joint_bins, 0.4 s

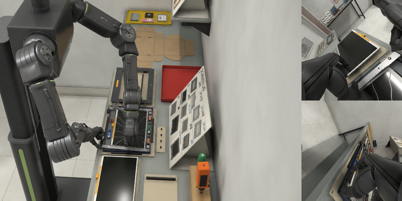R joints 29 41 -110 106 -40 -33 38, 239 -53 29, 50 3 -87, -1 100 2, 23, tips 13 14 104, 13 62 105, 5 37 56, -8 34 50, -18 33 46. L joints 55 15 -110 81 68 -23 -17, 363 -69 60, 0 0 -100, -1 100 0, 16, tips 14 -19 91, 14 -60 92, 5 -37 62, -8 -34 56, -18 -33 50. Torso joints 925. Base. Camera 510 -1317 1340, -3 77 -64, 100 5 2

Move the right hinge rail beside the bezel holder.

135 133 126 144 141 122 117 25 128 128 128 128 128 128 128 128 126 128 128 126 128 129 127 128 128 128 128 128 128 128 51 128 128 128 128 128 128 128 128 128 128 128 128 128 128 128 128 128 128 128
